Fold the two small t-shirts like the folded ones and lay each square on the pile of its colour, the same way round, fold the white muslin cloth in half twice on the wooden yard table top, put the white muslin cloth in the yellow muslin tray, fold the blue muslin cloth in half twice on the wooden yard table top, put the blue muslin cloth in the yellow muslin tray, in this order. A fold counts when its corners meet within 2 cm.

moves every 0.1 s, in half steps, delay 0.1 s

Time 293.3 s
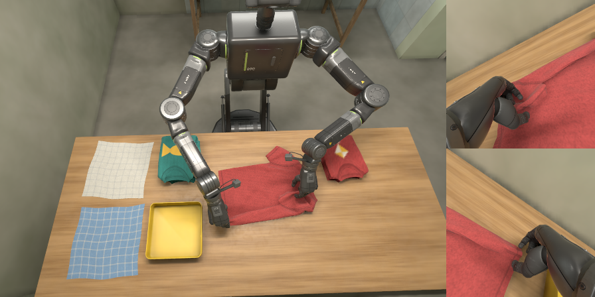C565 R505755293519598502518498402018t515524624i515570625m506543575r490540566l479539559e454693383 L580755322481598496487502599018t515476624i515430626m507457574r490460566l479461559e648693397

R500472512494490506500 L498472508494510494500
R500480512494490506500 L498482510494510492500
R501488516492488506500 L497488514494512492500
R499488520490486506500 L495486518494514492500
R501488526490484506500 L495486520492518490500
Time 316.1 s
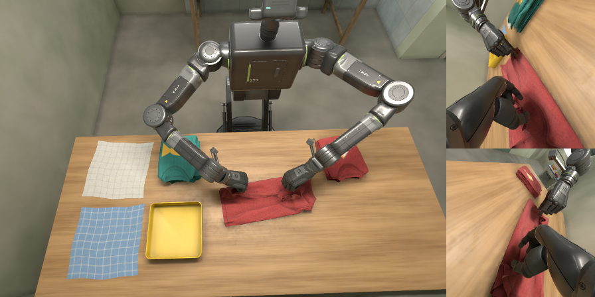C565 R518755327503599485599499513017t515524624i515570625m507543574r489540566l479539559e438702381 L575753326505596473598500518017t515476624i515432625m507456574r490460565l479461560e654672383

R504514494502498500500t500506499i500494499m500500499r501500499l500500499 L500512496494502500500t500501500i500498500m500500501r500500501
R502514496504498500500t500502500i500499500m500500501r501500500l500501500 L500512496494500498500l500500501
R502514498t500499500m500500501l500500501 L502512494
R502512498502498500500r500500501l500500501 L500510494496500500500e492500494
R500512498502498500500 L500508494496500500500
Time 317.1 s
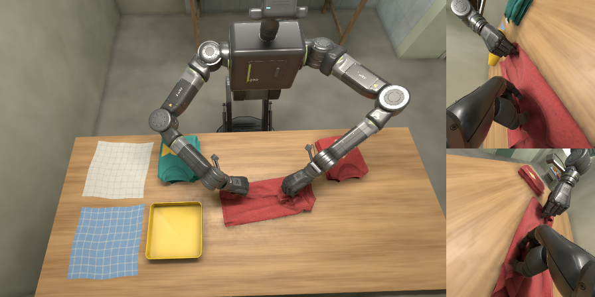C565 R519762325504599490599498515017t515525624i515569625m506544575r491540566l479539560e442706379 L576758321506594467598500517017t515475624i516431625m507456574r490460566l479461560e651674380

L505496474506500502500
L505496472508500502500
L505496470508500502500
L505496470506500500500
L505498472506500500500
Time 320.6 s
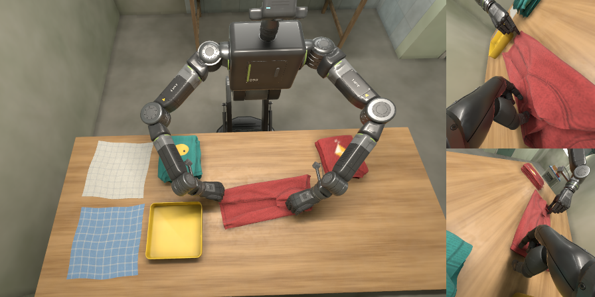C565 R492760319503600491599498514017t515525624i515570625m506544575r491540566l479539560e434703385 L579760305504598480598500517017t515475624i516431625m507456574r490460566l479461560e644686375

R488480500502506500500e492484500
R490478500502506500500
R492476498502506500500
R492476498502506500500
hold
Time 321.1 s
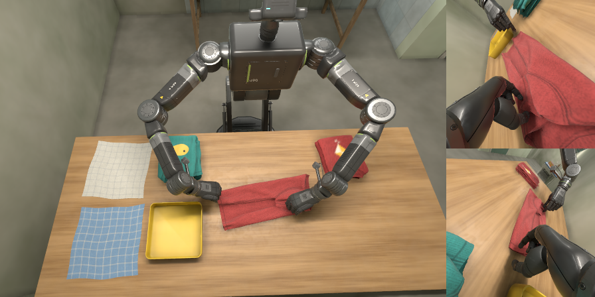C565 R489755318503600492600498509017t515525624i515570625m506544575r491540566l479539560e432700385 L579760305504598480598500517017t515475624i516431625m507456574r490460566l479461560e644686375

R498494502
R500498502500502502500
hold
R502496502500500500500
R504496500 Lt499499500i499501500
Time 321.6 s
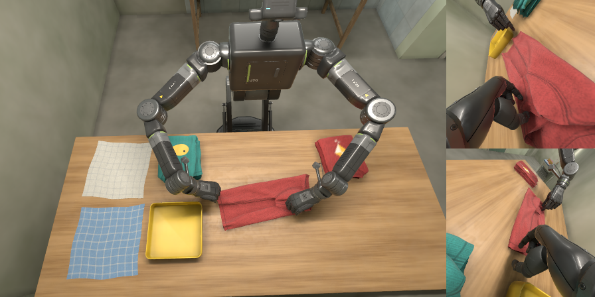C565 R489754318502600493600499507017t515525624i515570625m506544575r491540566l479539560e432700386 L579760305504598480598500517017t515475624i516431625m507456574r490460566l479461560e644686375

R518492493500506500500 Lt500497500i500503500
R533488483500510500500 L500498504t500499500i500501500
R541486480500512500500 L500498506i500501500
R541488482500512500500 L502496506t500495499i500506499m500500498r500500499l500500499
R539492486500510500500 Lt501490498i501511497m500500497r500500497l501500497
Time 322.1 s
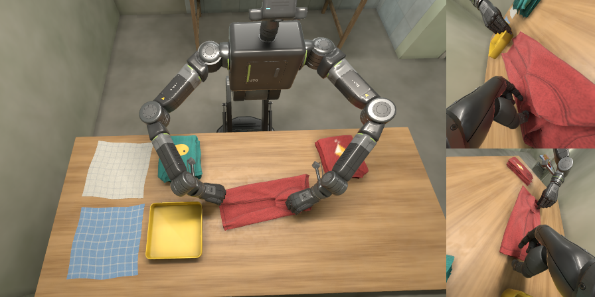C565 R495752314502600493600498500017t515525624i515570625m506544575r491540566l479539560e435699383 L579760306504598480598500517014t515474624i515433625m507456574r490460566l479461560e644686375

R536494489498508500500 Lt501488498i502511497m500500497
R534498491498508500500 L500498504i501508498m500500497r500500497l501500497
R534500495500508500500 L500498506t500494499m500500497r500500497l500500498
R534502497500508500500 Lt500496499i500503500m500500497l500500498
R534502497500506500500 Lt500496499i500504499m500500497r500500497l500500498
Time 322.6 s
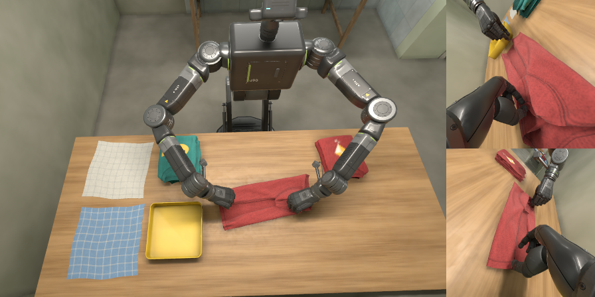C565 R504752311501600493600498492017t515525624i515570625m506544575r491540566l479539560e439700379 L579759306504598480598500517000t516462622i517445623m507456569r490460561l479460556e645685376

R532504497498506500500 Lt500495499i501505499m500500497l500499498
R530504497498506500500e514498489 L500498504m500500497r500499497l500499498
R528506499500504500500 Lt500494499i501505499m500500497l500499498
R526506499500504500500 L500496504i501506498m500500497r500499498l500499498
R524508501 Lt500493498m500499498r500499498
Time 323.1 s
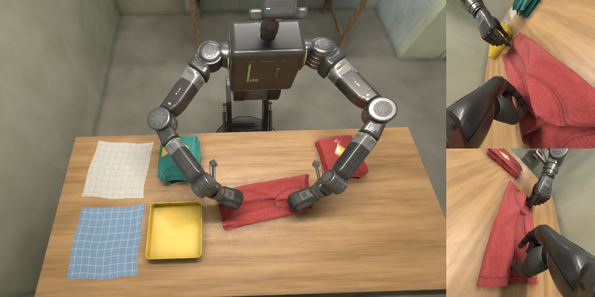C565 R512753310501600493599498487017t515525624i515570625m506544575r491540566l479539560e443700376 L579759306504598480598500517000t516461623i517446623m507456564r490459558l478459552e645685376

R522506503 Li501507498l500499499
R518508503 Lr499499499
R516508503 Lt500493498r499498499
R512510502 Lt500492497i501508497
R508510502
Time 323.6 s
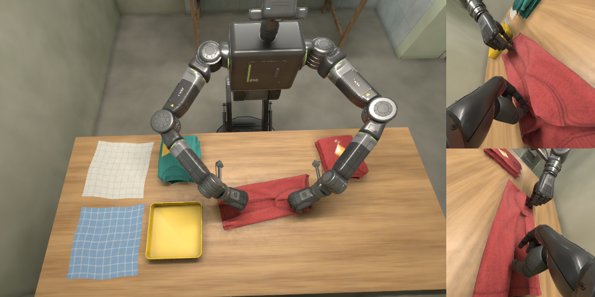C565 R517756310501600493599498486017t515525624i515570625m506544575r491540566l479539560e446702375 L579759307504598480598500517000t516461623i517446624m507455563r490457556l478458551e645685376

R504510502 L500496504
R502508502 L500494506
R500508502 L500492506
R500506502 L500488508
R500506502 L500486510
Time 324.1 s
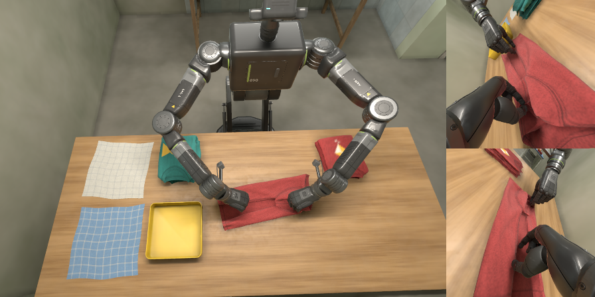C565 R518759310501600493599498486017t515525624i515570625m506544575r491540566l479539560e447703375 L579758307504598480598500517000t516462623i517446624m507455563r490457556l478458551e645684376

R500506502 L500484510
R500506502 L500482512
R500504502 L502480512
R500502502 L500486510
hold
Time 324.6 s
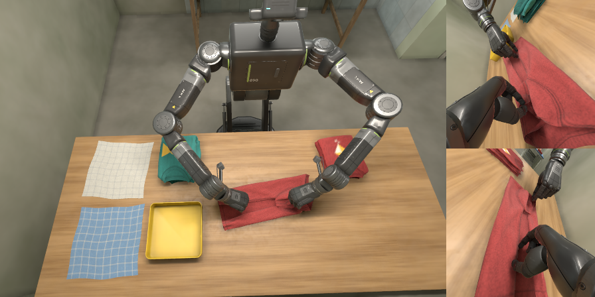C565 R518761310501600493599498486017t515525624i515570625m506544575r491540566l479539560e447704375 L579754310504598479598500517000t516462623i517446624m507455563r490457556l478458551e648682377

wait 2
L500498502
hold
L500490506
L500482510
L498474512498500500500
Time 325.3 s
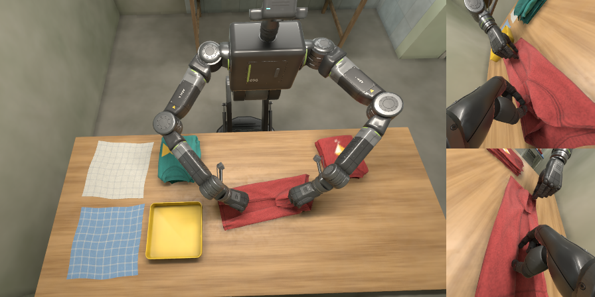C565 R518761310501600493599498486017t515525624i515570625m506544575r491540566l479539560e447705375 L578753311504598480598500517000t516461623i517446624m507455563r490457556l478458551e648681378

L497470514
L497466518498500500500e510472508
L497464524496500500500
L495460530496500500500
L494456538496500498500
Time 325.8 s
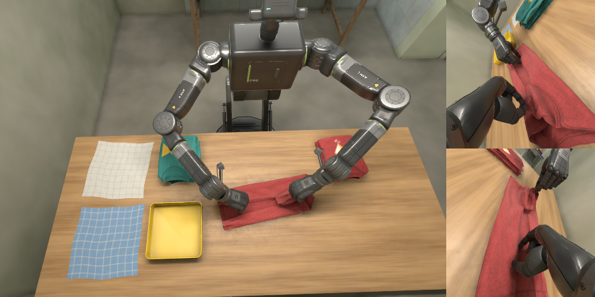C565 R518761310501600493599498486017t515525624i515570625m506544575r491540566l479539560e447705375 L578745315504597477598500517000t516461623i517446624m507455563r490457556l478458551e651675380

L492452548494500498500
L492450554490500498500e523450527
L492454562490500498500e523450533
L491460568490500498500e523454535
L491476572490500498500e519466531
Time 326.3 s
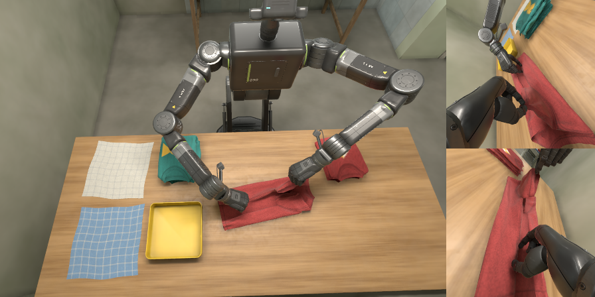C565 R518761310501600493599498486017t515525624i515570625m506544575r491540566l479539560e447704375 L576733328506595470598500518000t516461623i517446624m507455563r490457556l478458551e656663387

L491488568490500498500e517476527
L491496564490500498500e517486523
L492500560492500500500e513502517
L492498556494500500500e513508515
L492498548494500500500e516510513
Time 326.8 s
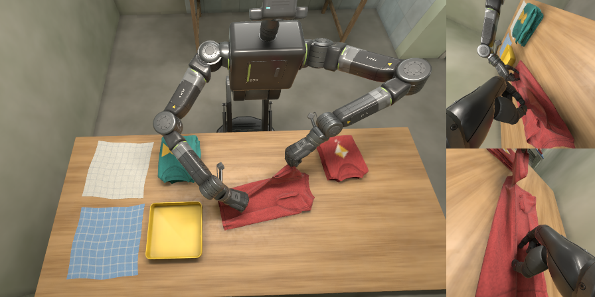C565 R518761310501600493599498486017t515525624i515570625m506544575r491540566l479539560e448704375 L574731344507592461598500518000t516461623i517446624m507455563r490457556l478458551e661658394

L492498542494500498500
L495498534496500498500
L497500530
L497498524498500500500
L497498514498500500500
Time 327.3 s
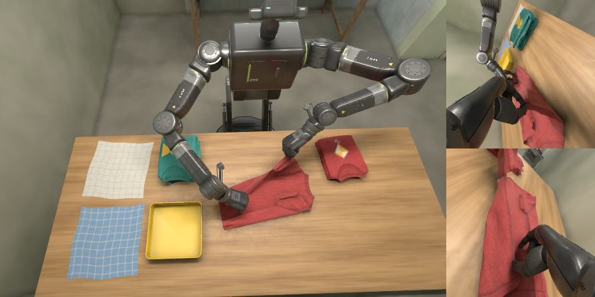C565 R518761310501600493599498486017t515525624i515570625m506544575r491540566l479539560e448704375 L573731353508590458598500518000t516461623i517446624m507455563r490457556l478458551e664661396

hold
hold
L500498502
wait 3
L500498502498500500500
hold
hold
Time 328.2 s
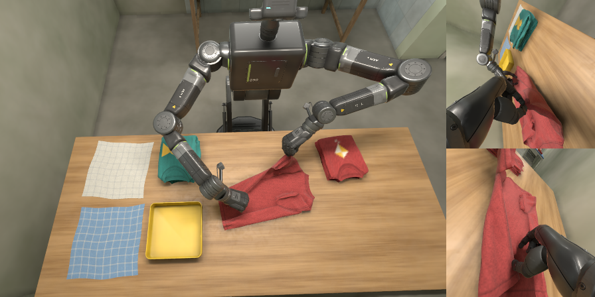C565 R518761310501600493599498486017t515525624i515570625m506544575r491540566l479539560e448704375 L573731354508590457598500518000t516461623i517446624m507455563r490457556l478458551e664662397

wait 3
R502490500502502500500t500499500
R502482498506500500500t500498500i500501500
R506476496508500498500
R508476496508500498500
R508476496506500498500
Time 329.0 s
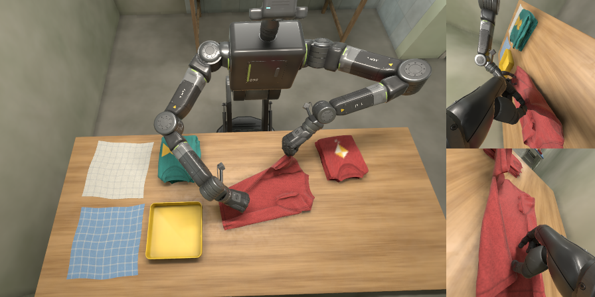C565 R519758309501600497599498486019t515523624i515570625m506544575r491540566l479539560e449703374 L573731354508590457598500518000t516461623i517446624m507455563r490457556l478458551e665662397

R512478498506500498500t500499500i500501500
R516480499508500500500
R520482501508500500500 L500500504
R530484501508500498500 L500500504
R540486504508498498500t500499500e533488481 L500500506498500500500
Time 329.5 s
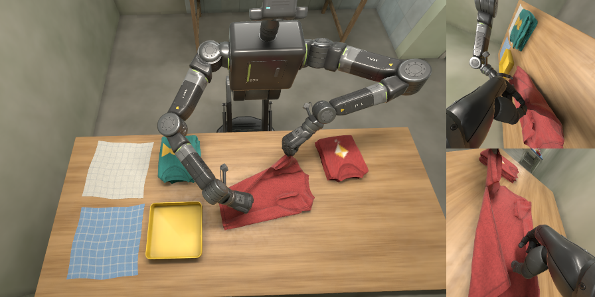C565 R523753309502600503599499486020t515522624i516571625m506544575r491540566l479539560e453701370 L573731354508590457598500518000t516461623i517446624m507455563r490457556l478458551e665662397

R558484504508496498500 L498502510494500498500
R572484505508496500500 L499504514492500498500
R586486507508496500500 L499504514492500498500
R596488508508494498500i500501500 L499502514490500500500
R602488508508494498500 L497502514490500500500
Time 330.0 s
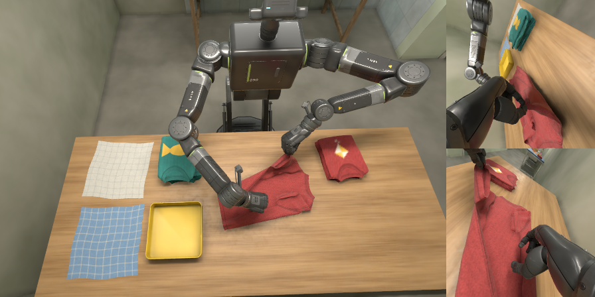C565 R539750310503599512599499489021t515522624i516571625m506544575r491540566l479539560e466699365 L573732356509588452598500518000t516461623i517446624m507455563r490457556l478458551e665665396

R602492510508494500500 L500502510
R600496512506496500500e594490490 L498500508496500498500
R599504516504496498500e594492496 L498500504
R601512522502496498500e596496504
R597520528502496500500e596496510 L498498502
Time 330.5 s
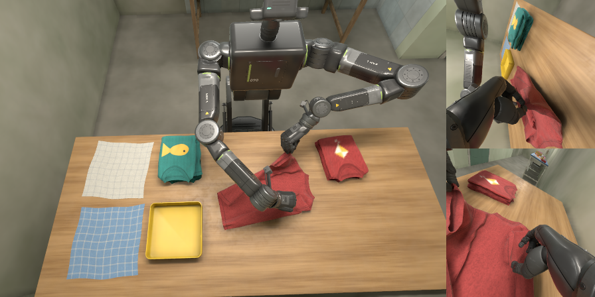C565 R566750312502598519600499494021t515522624i516572625m506544575r491540566l479539560e492698361 L573733358510585448598500518000t516461623i517446624m507455563r490457556l478458551e666667396

R579524527502496500500e584498513
R555522520
R528518513
R510516506
R500514502
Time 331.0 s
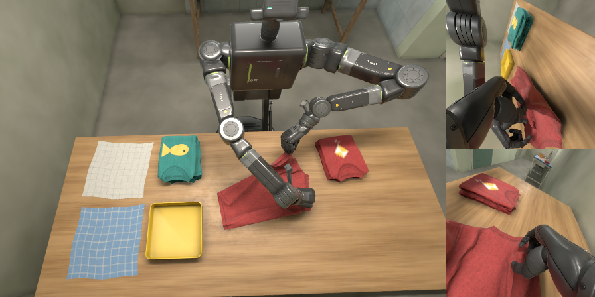C565 R585755318502598521600499496021t515522624i516572625m506544575r491540566l479539560e510698364 L573733358510585448598500518000t516461623i517446624m507455563r490457556l478458551e665667396

R500512504
R500510504
R500510504
R500508504
R500506502
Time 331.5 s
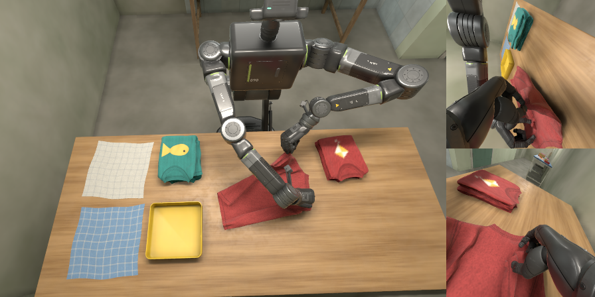C565 R585759318502598520600499496021t515522624i516572625m506544575r491540566l479539560e512700365 L573733358510585448598500518000t516461623i517446624m507455563r490457556l478458551e666667396

R498506502
R498506504
R498504502
R498504502
hold
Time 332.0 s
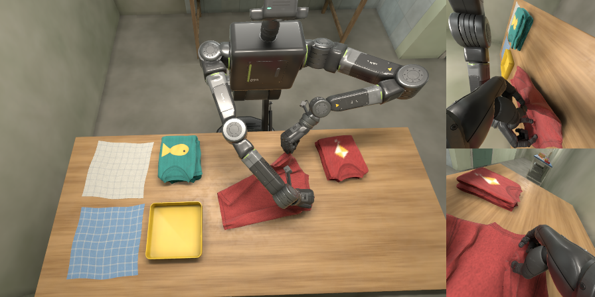C565 R586762318502598520600499496021t515522624i516572625m506544575r491540566l479539560e513701365 L573733358510585448598500518000t516461623i517446624m507455563r490457556l478458551e666667396

hold
hold
Rt500499501
hold
R494498502 L496498502
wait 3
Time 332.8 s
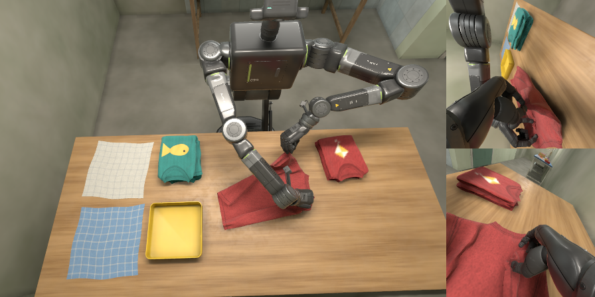C565 R585762318502598520600499496021t515522625i516572625m506544575r491540566l479539560e513702365 L572733358510585448598500518000t516461623i517446624m507455563r490457556l478458551e665667396

Rt499498500
Rt499503500i499497500
Rt500504499i500497500m500500499r499500499
Rt500510498i500493499m500500497r499500498l500500498
Rt501514496i502488497r500500497l501500497
Rt500512497i501489497m500500497r500500497
Rt501508498i501492498m500500497r500500497l501501497
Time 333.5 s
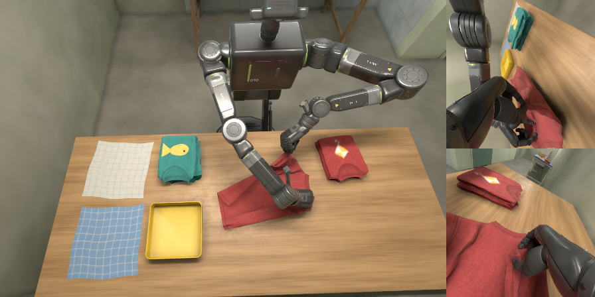C565 R585762318502598520600499496009t516531623i516565624m506544572r490540565l479539558e513702365 L572733358510585448598500518000t516461623i517446624m507455563r490457556l478458551e665667396

Rt500504500m500500497r500500497
Rt500503500i500497500m500500497r500500497l500500498
Rt500504500i500497500m500500497r500500497l500500498
Rt500504499i500497499m500500497l500500498
Rt500505499i500496499m500500497r500501497l500501498
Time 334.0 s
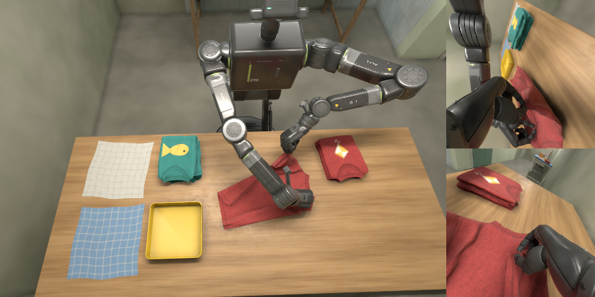C565 R585762318502598520600499496000t516539622i517557623m507544567r490540560l479540555e513702365 L572733358510585448598500518000t516461623i517446624m507455563r490457556l478458551e665667396

Rm500500497l500501498
Rm500501498l500501498
Rt501505499i501495499m500501498r500501499
Rl500501499
Rt501506499r500501499
Ri501494498r499501499
Rt500507498r499501499
Ri501493498r500502499
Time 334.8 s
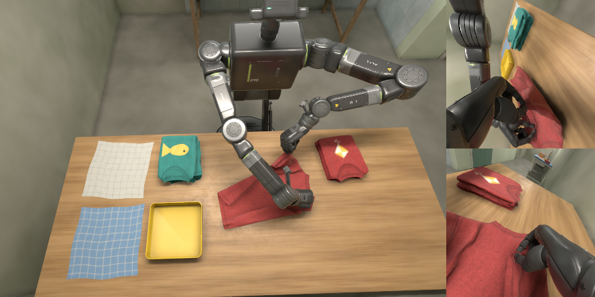C565 R585762318502598520600499496000t516540623i517556624m507545563r490542556l478542551e513702365 L572733358510585448598500518000t516461623i517446624m507455563r490457556l478458551e665667396

hold
Rr500501500
Rt501508497
hold
Ri501492497
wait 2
R498490506
R496480510
R496474512
R496476512
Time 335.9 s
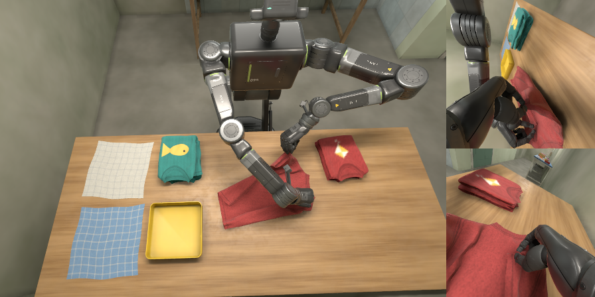C565 R585760319502598520600499496000t516540623i516556624m507545563r490543556l478542551e510701365 L572733358510585448598500518000t516461623i517446624m507455563r490457556l478458551e665667396

R498484508
hold
hold
hold
R496496508504498500500
